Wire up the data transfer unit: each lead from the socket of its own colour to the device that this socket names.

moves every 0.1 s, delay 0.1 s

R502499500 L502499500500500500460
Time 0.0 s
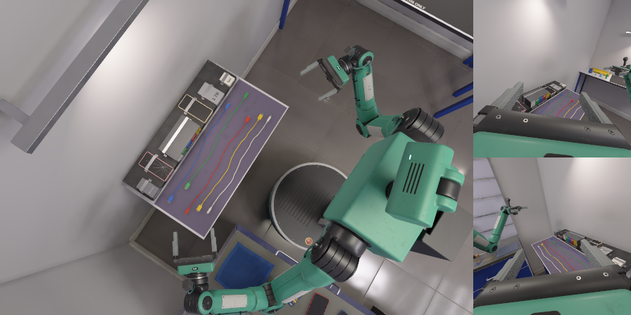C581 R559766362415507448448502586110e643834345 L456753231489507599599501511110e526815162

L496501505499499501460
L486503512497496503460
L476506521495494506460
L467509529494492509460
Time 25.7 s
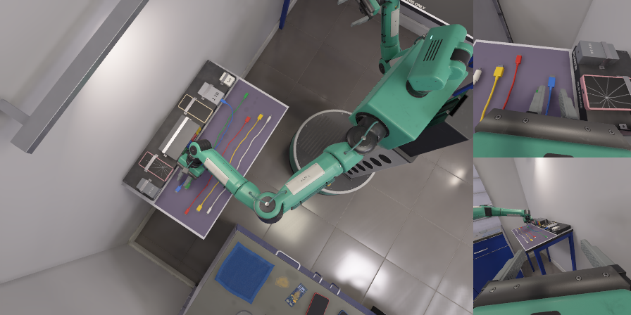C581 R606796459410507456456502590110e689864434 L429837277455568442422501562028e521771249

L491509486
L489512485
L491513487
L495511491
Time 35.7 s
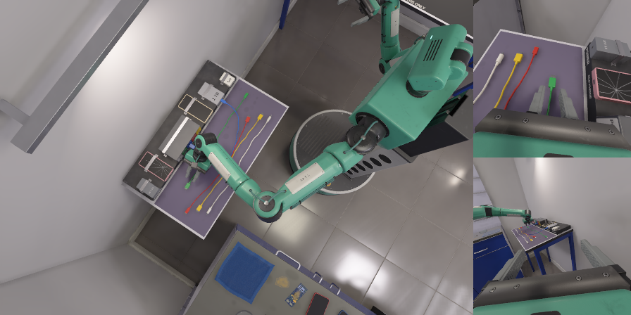C581 R606796459410507456456502590110e689864434 L439837281463568437414501551028e520772250

L497503492
L493508486501500500500
L492512485
L493513487
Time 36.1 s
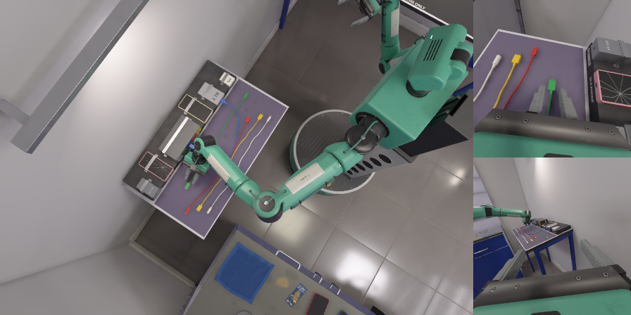C581 R606796459410507456456502590110e689864434 L437840278463568437414501552028e521772250

L495511491
L497508495
L500503498
hold
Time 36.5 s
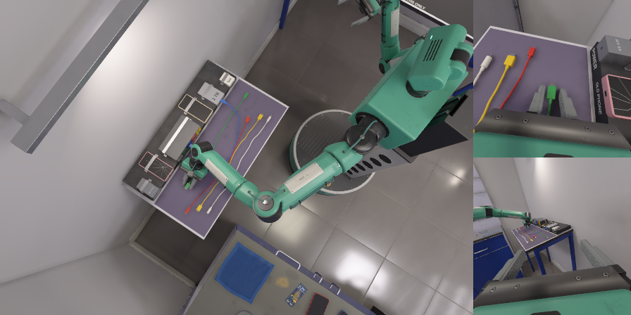C581 R606796459410507456456502590110e689864434 L434845273463569437414501552028e520773250

L502499499500499500500
hold
L501499500500500500472
hold
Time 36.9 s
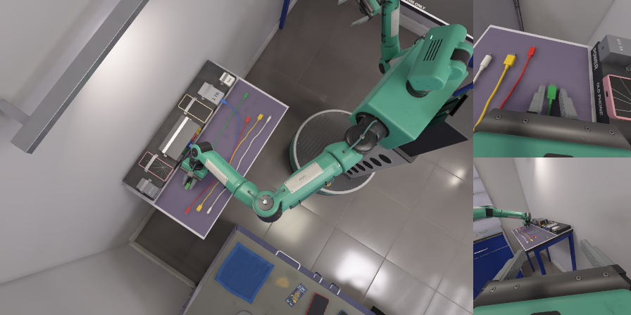C581 R606796459410507456456502590110e689864434 L434845273463569437414501551028e520773251

hold
hold
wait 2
L504489503500501500500
L506478507500504500500
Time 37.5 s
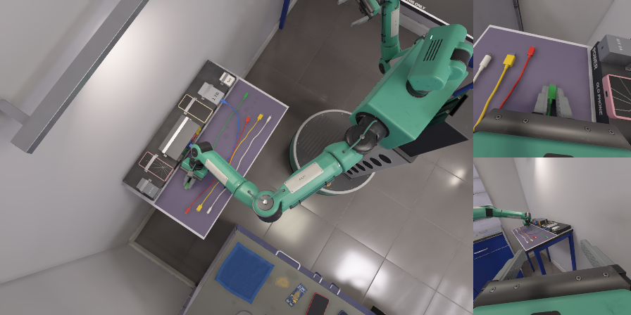C581 R606796459410507456456502590110e689864434 L434845273463569437414500551016e520773251

L504473508500510500500
L502474505500515500500
L501475503500518500500
L500476502500518501500
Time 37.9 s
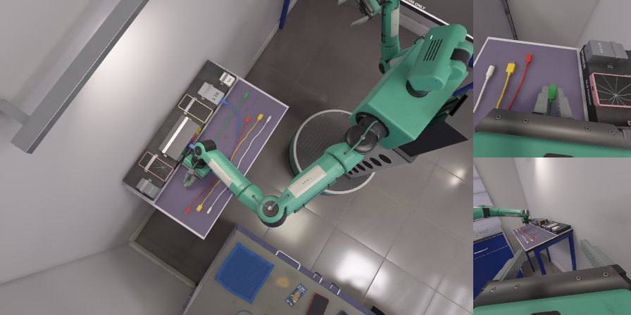C581 R606796459410507456456502590110e689864434 L435836276455569443422501563016e525771245

L500476502500518501500
L501477503500519500500
L501478505500519500500
L502480507500518500500
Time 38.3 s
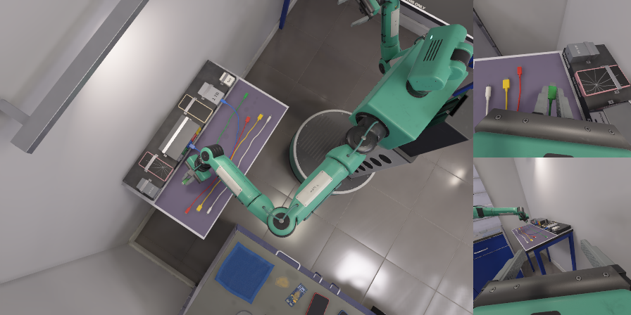C581 R606796459410507456456502590110e689864434 L435826277441569458443501582016e533769236

L503484510500518500500
L504488513500518500500
L506492516500519500500
L507495518500519500500e511502492
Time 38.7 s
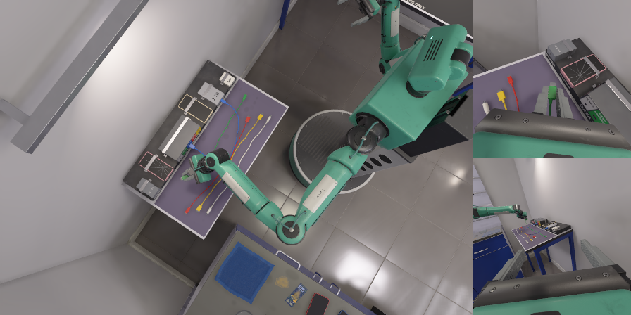C581 R606796459410507456456502590110e689864434 L436819281432569476468501595016e540769230

Re499501503 L508498520501518500500e509504493
L508500521501518500500
L507503521500518500500
L507506519500518500500
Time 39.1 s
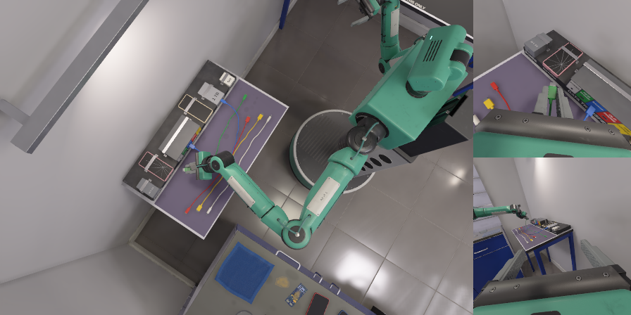C581 R606796459410507456456502590110e689864435 L438819290428569497496501600016e544770227

L507509518500519500500
L506512516500519500500
L505514514501518500500
L505516513501518500500
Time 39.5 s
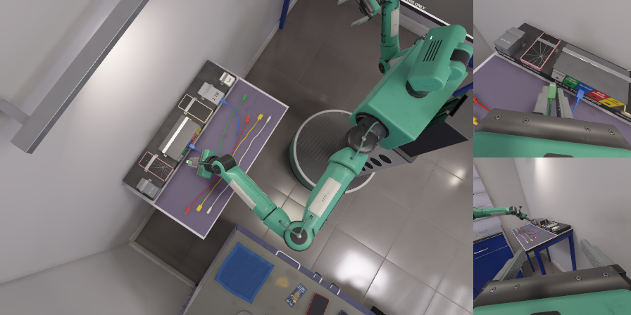C581 R606796459410507456456502590110e689864435 L441823298430569517524501597016e546769226

L505517513500518500500
L503516513500516500500
L497513513500510500500
L493510511500505500500
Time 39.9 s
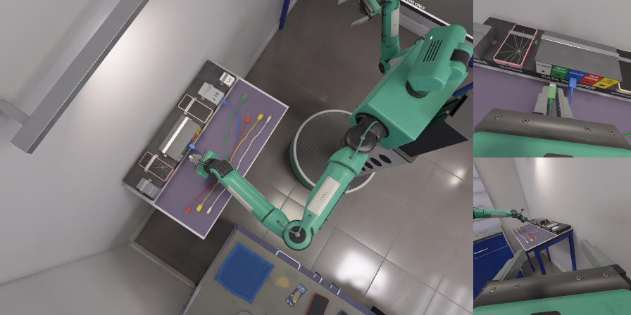C581 R606796458410507456456502590110e689864435 L442830303436569534547500588016e545768226

L495505507
hold
hold
hold
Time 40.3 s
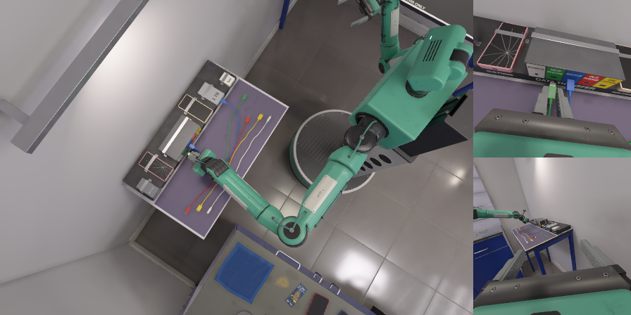C581 R606796459410507456456502590110e689864435 L439835307439569538553500585016e541769229

L499498501
L496499503
L496499503
L497498503
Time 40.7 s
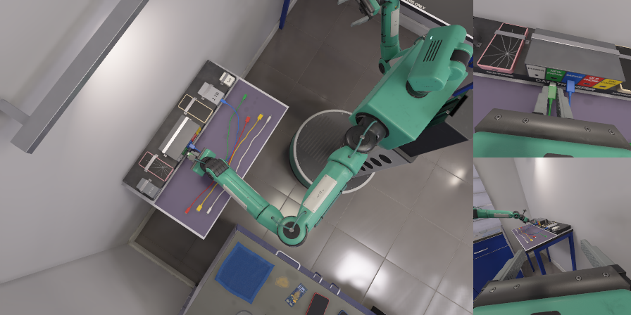C581 R606796459410507456456502590110e689864435 L438834308439569538553500585016e541769229

L498498503
L498498503
L497498503
L496498503
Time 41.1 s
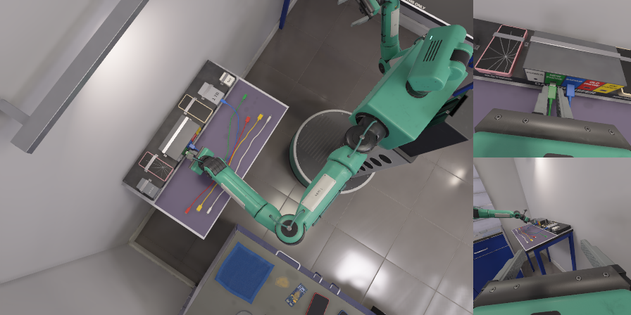C581 R606796459410507456456502590110e689864435 L437834309439569538553500585016e539769231

L495499504500501501500
L493499505
L492499505
L492499506
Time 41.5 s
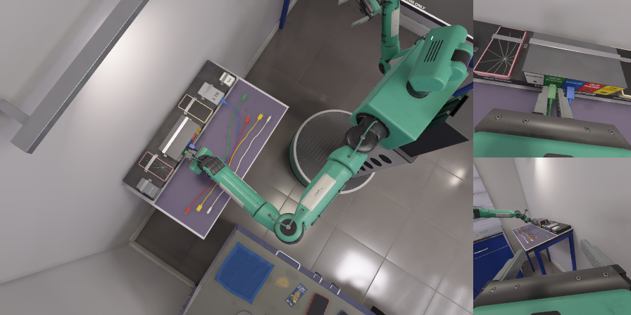C581 R607796458410507456456502590110e689864435 L436834309440570538554500584016e538770232

L492499505
hold
hold
hold
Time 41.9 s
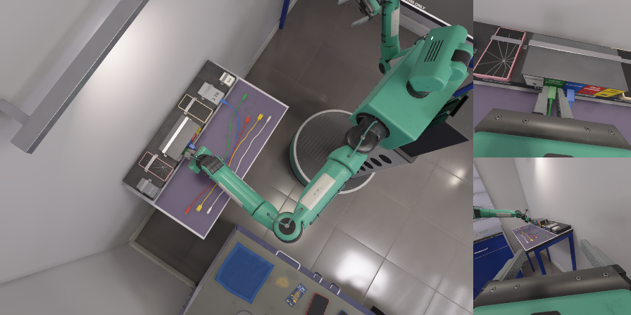C581 R607796458410507456456502590110e689864435 L435834310440570538554500584016e537770232

L498499502
L500499501
L502498500
L503498499
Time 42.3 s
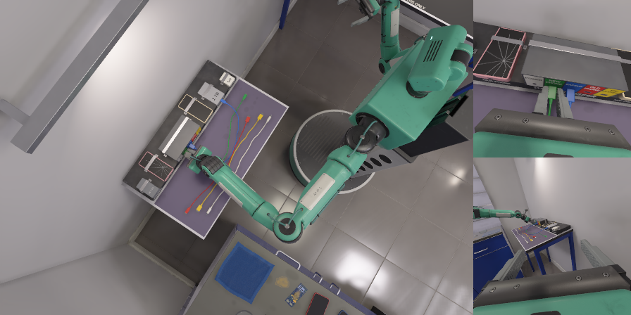C581 R606796459410507456456502590110e689864435 L435834310439570538554500584016e537770232

hold
hold
L502498500500500500512
hold
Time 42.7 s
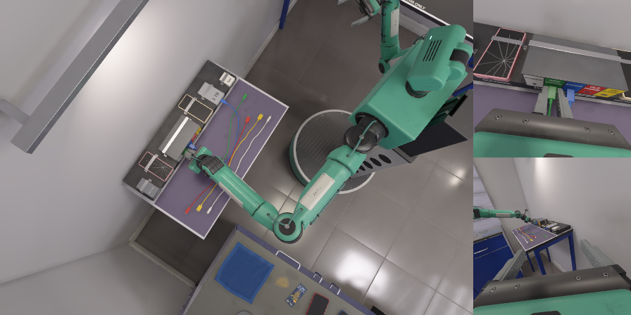C581 R606796459410507456456502590110e689864435 L435834310439569538553500585017e537769232

hold
L502497500
L507490498500501500500
L514482498500503500500
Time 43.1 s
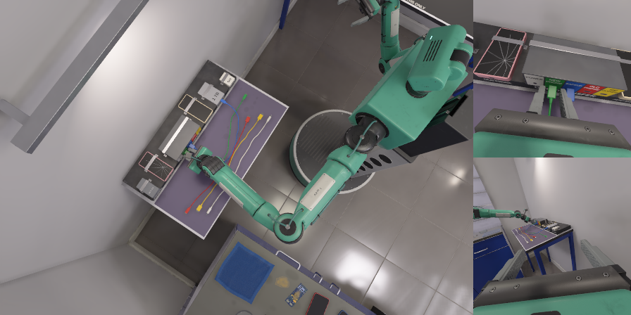C581 R606796459410507456456502590110e689864435 L435833310439569538554500584028e538769232

L520484507500508500500
L524491518500514500500
L524497524499517500500
L523499526499518500500
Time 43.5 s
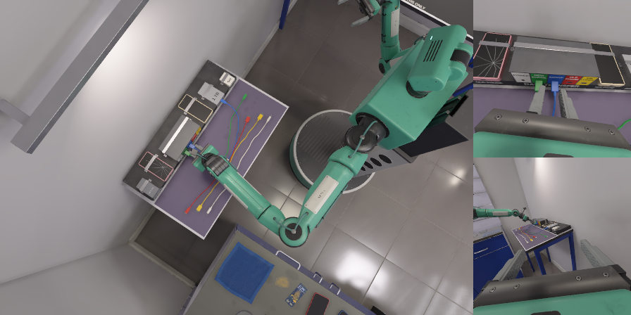C581 R607796459410507456456502590110e689864435 L444828314446570547566500575028e542768228

L524500527500518500500
L524500526500518500500
L524499526499518500500
L524499526499518500500
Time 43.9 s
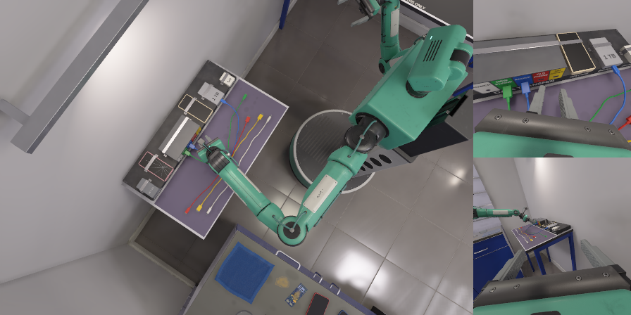C581 R606796459410507456456502590110e689864435 L454829326461570559584501555028e541769229

L524500527499518500500
L524500526499518500500
L524500525500518500500
L524500525500518500500
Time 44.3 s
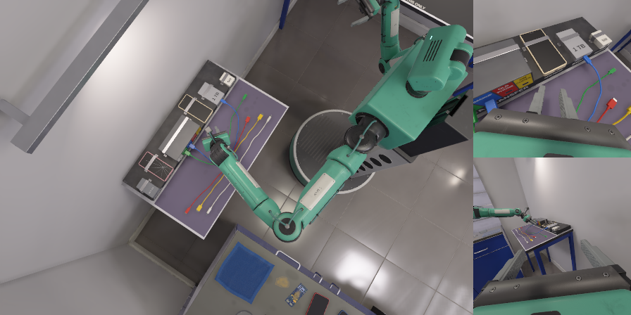C581 R606796459410507456456502590110e689864435 L464829338478571567596501530028e537769232

L524499525499518500500
L524499526499518499500
L524500525499518499500e484500515
Re501498497 L524500524499518500500e484497517
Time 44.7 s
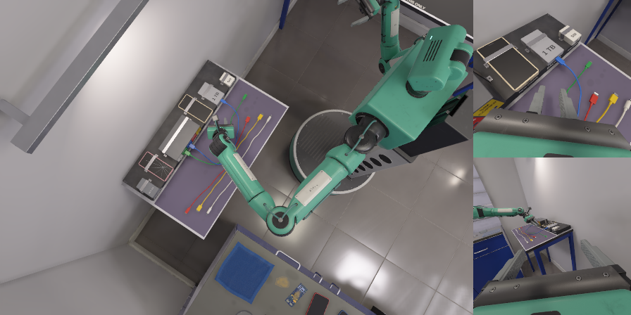C581 R606796459410507456456502590110e689864435 L474830349498572570600500502028e531770238

L524500525500518500500
L524500525500517500500
L524501524499517500500
L524500524499518500500
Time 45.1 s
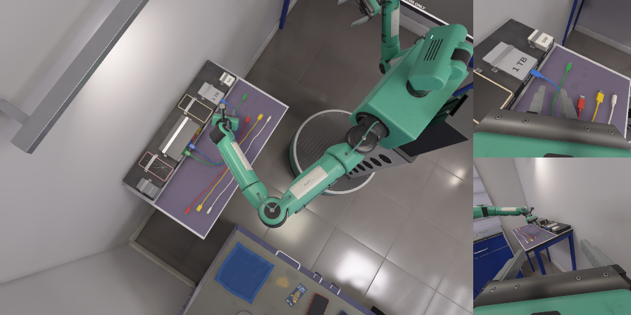C581 R606796459410507456456502590110e689864434 L484830360517572567597500475028e524770245

L522500523499517500500
L520501521499515500500e484500524
L516505517500511500500e487499520
L511508512500506500500
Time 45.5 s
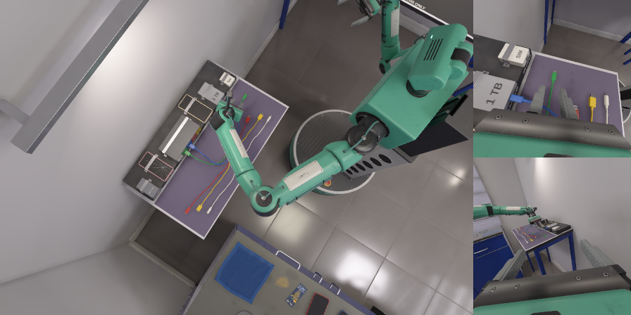C581 R606796459410507456456502590110e689863434 L492831370533573560588500452028e517771255

L506506506
hold
hold
hold
L505504506500500500497
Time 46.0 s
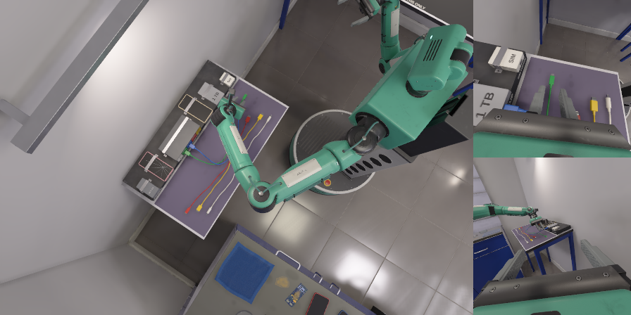C581 R606796458410507456456502590110e689864435 L494834372535573559586499450028e515771258

L508511511
L510514515
L511515515
L510515513
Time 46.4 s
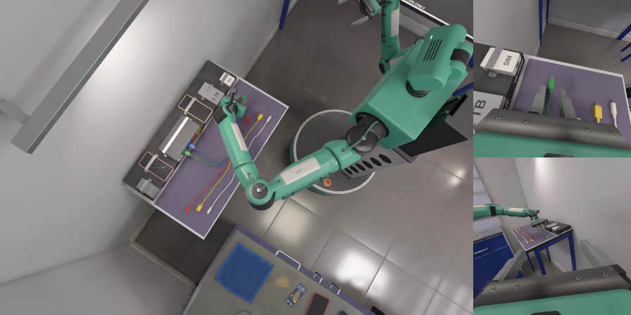C581 R606796459410507456456502590110e689864435 L497838377535573559586499449025e513772262

L507513510
L505511507
L503508504
hold
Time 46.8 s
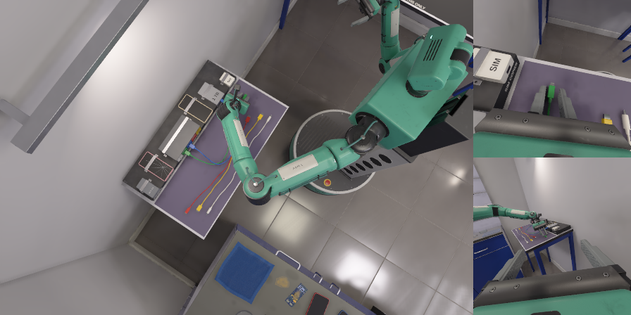C581 R606796459410507456456502590110e689864435 L500845382535573559586499449025e511774266

L502500500
hold
hold
L501500500500500500475
hold
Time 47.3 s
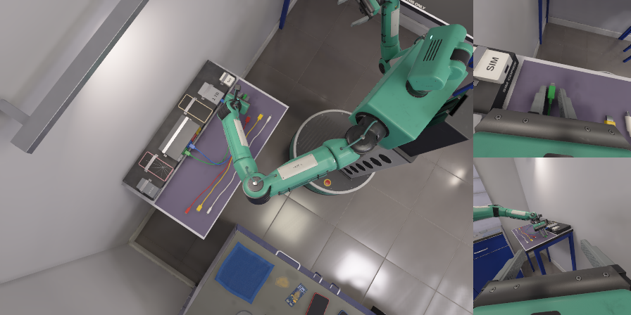C581 R606796459410507456456502590110e689864435 L500846382535573559586499450025e511775266

hold
hold
hold
hold
L498490496500498500500
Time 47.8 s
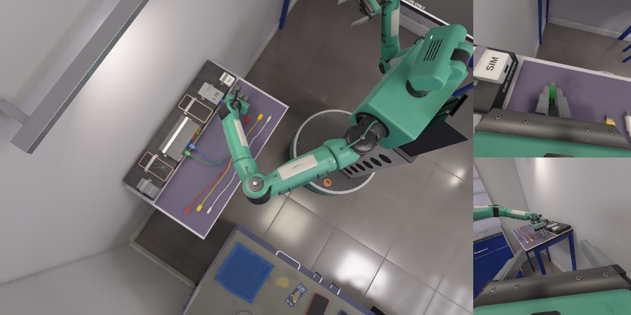C581 R607796459410507456456502590110e689864435 L500846382535573559586499449012e511775266

L495481491500496500500
L493478489500491500500
L492479490500486500500
L492482491500483500500
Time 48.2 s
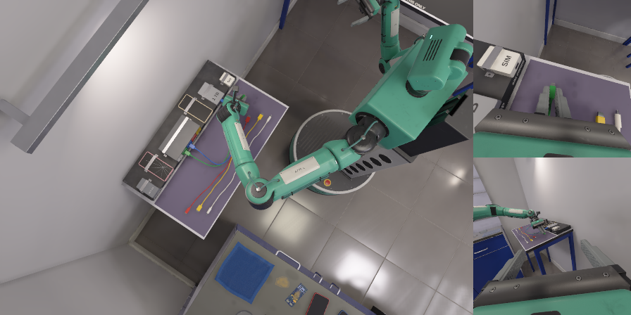C581 R606796459410507456456502590110e689864435 L497839378529573562591499459012e513773261

L492483491501482500500
L491486490501483500500
L490487489500483500500
L490490488500482500500
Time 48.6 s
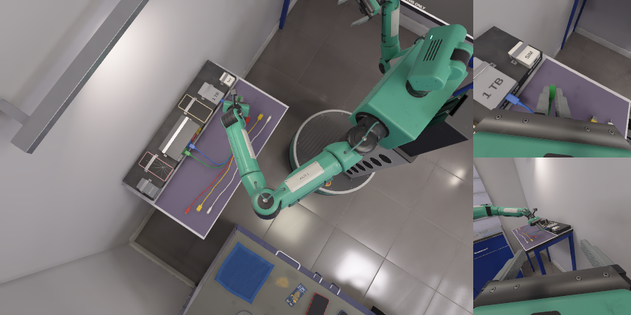C581 R606796459410507456456502590110e689864435 L493832374512572568599499484012e519770253

L489492488500482501500
L489494487500483501500
L488496486500482500500
L487498485500482500500
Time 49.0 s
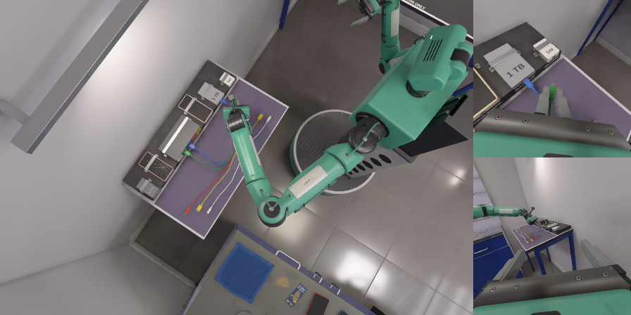C581 R606796459410507456456502590110e689864435 L487829368492572568599500512012e524770246

L487499485500482500500
L487499485500482500500
L487499485499482500500
L487500484499482500500
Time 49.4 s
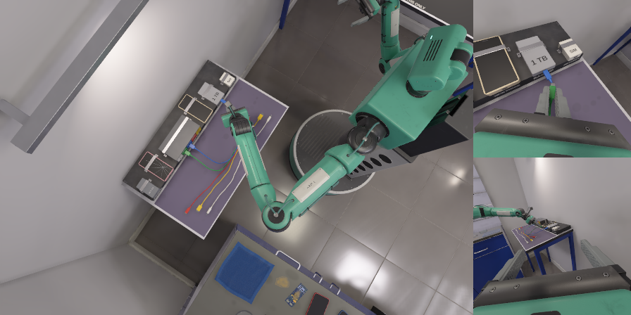C581 R606796459410507456456502590110e689864435 L481829361474573564592500538012e527770241

L488500484500482500500
L488501484500482500500
L488502485500482500500
L488504485500482500500
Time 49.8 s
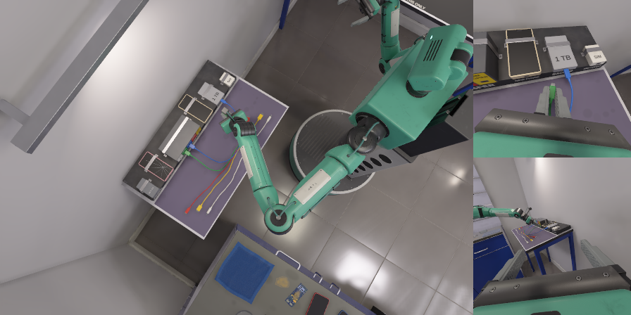C581 R606796459410507456456502590110e689864435 L475830354458573554578500562012e530770239

L488506486500482500500
L489507487500483500500
L488508489500485500500
L487509496500490500500e489498511
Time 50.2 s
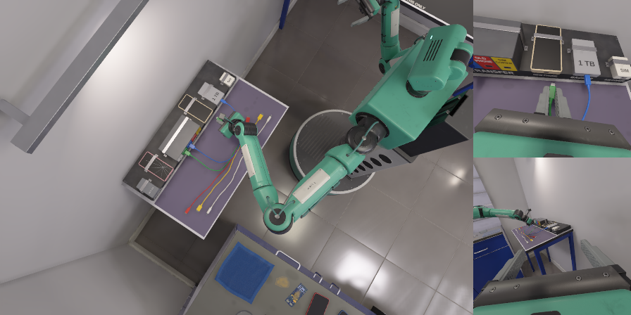C581 R606796459410507456456502590110e689864435 L470833348445573541559500580012e529770240

L488508503499495500500
L493504503
L499501501500499500500
hold
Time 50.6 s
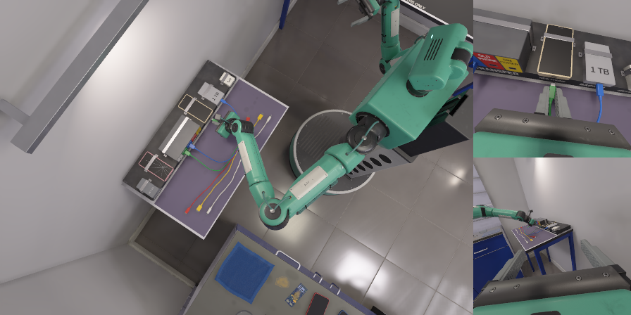C581 R606796459410507456456502590110e689863434 L465837348442573536553500585012e525770244

hold
L499498501
L497498503
L497498504
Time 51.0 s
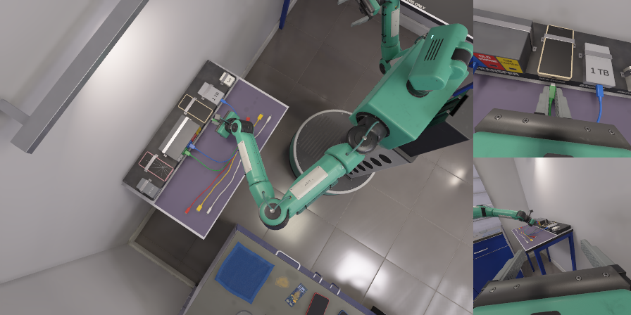C581 R606796459410507456456502590110e689863434 L464836349442573536553500585012e525770244

L497498503
L498499502
L498499502
L497499503
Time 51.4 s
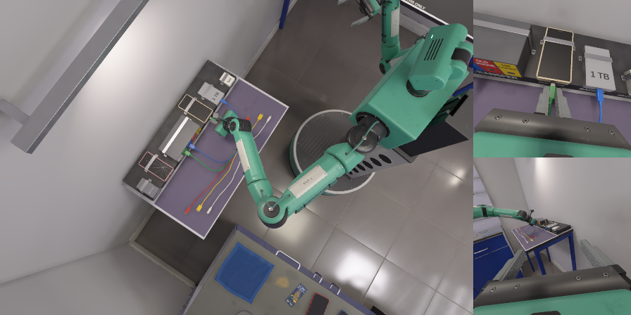C581 R606796459410507456456502590110e689863434 L463836350442573536553500585012e524770245

L497498503
L496498503
L495498504
L494498505
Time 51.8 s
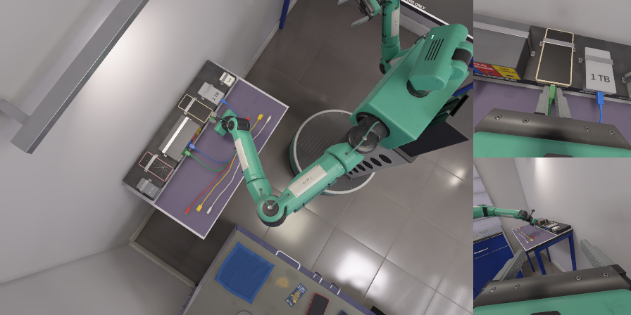C581 R607796458410507456456502590110e689863434 L461836351443574536553500585012e523770247

L494499505
hold
hold
hold
L498498502
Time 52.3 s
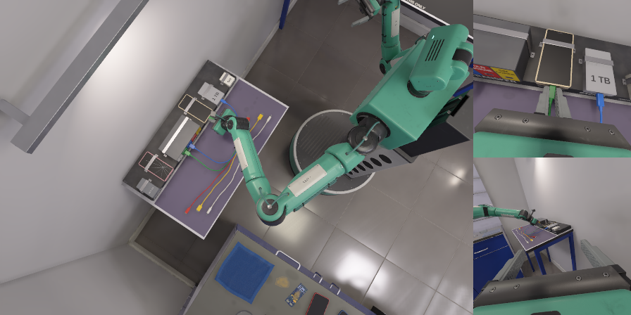C581 R607796458410507456456502590110e689863434 L461836351443574535553500585012e522770248

L500498500
L502498499
L503498499
hold
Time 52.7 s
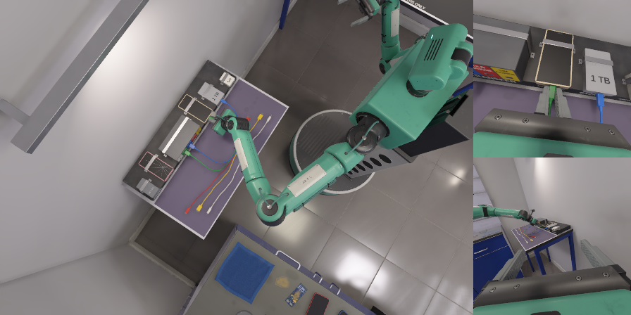C581 R606796459410507456456502590110e689863434 L461836351442573536553500585012e523770247

hold
L503498500500500500516
L502498500
hold
L502497499
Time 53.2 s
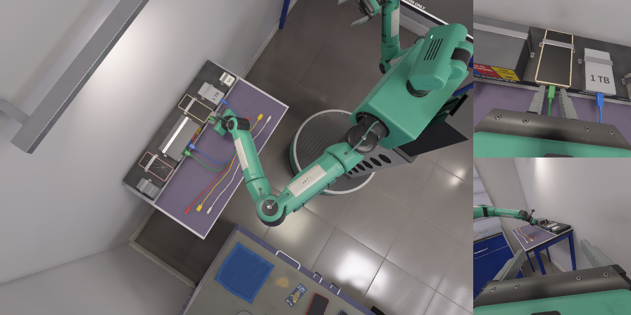C581 R606796459410507456456502590110e689863434 L461836351442573536553500585028e523770247

L506490495
L509483489500498501500
L504485477500492501500
L497491467500486501500
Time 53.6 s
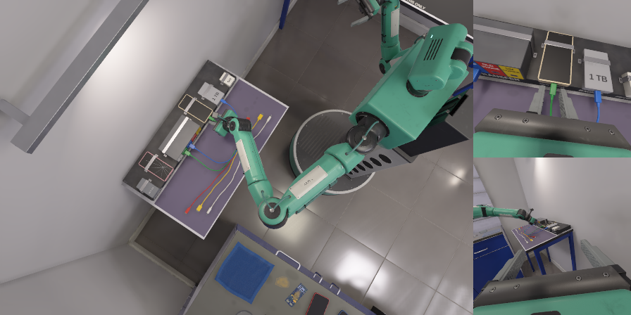C581 R606796459410507456456502590110e689863434 L463833349441573535552500586028e525770244

L493497463500483501500
L491500462500482501500
L490501461500482501500
L490501462499482501500
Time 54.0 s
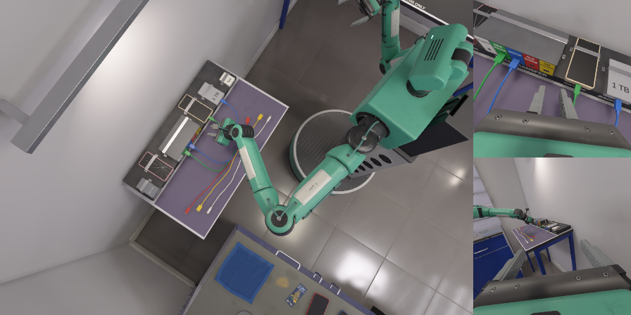C581 R606796459410507456456502590110e689863434 L460831333434572520530501595028e531769238

L490500461499482501500
L491500462500482501500
L491501462500482501500e505503495
L491501462499482501500e504503497
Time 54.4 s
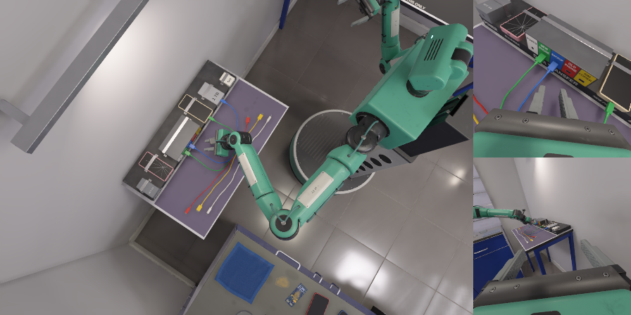C581 R606796459410507456456502590110e689863434 L455832316430571501503501600028e535769234

L491500462499482501500e503502498
L491499462500482501500e503500499
L491500461500482501500e502501499
L492501462499482501500e501501500
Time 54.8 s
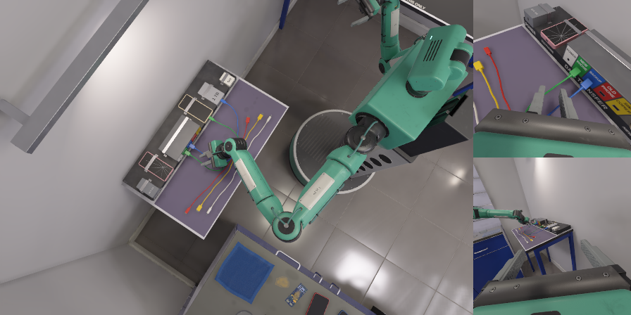C581 R606796459410507456456502590110e689864435 L451832299431570481475502597028e537770232

L492501462499482501500e500500501
L492500462499482501500e499500502
L492500462500482502500e498500502
L493500463500482502500e498500503
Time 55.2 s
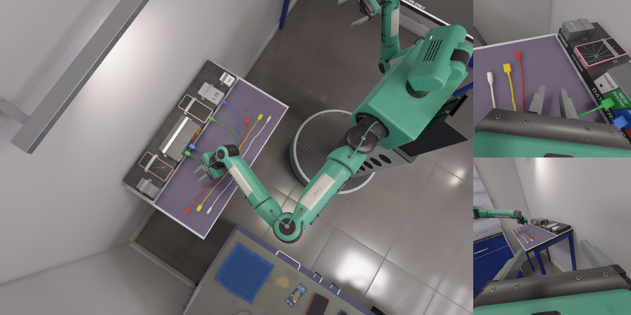C581 R606796459410507456456502590110e689864435 L447833281438569462450502586028e537770232

L493500463499482501500e496500504
L492500463499482501500e495500505
L492501465500483501500e495500506
L493502468500485501500e495500506
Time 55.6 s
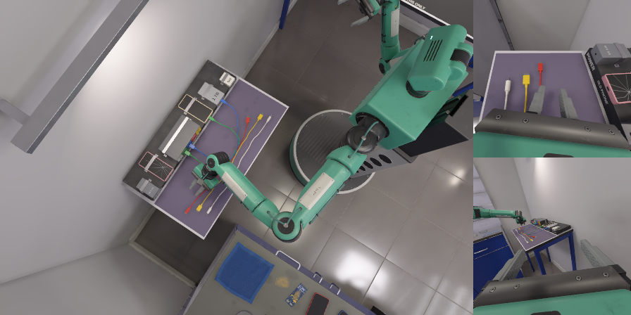C581 R606796459410507456456502590110e689864435 L443834265450568446428501569028e536770233

L495505476500490501500e495501505
L496508484500494500500
L499505493
hold
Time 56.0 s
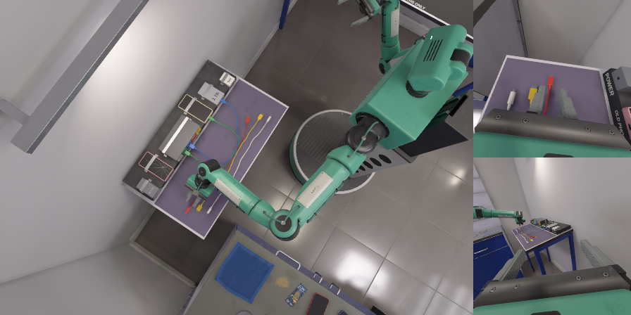C581 R606796458410507456456502590110e689864434 L440837253459568439417501556028e534770235

hold
hold
L501499500
L498501496499500501497
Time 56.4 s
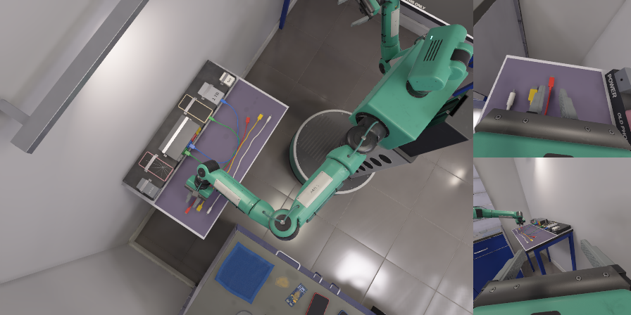C581 R606796459410507456456502590110e689864434 L440837253459568439417501556028e534770235

L494506489499501501500
L492510484
L492512484500501500500
L493512488
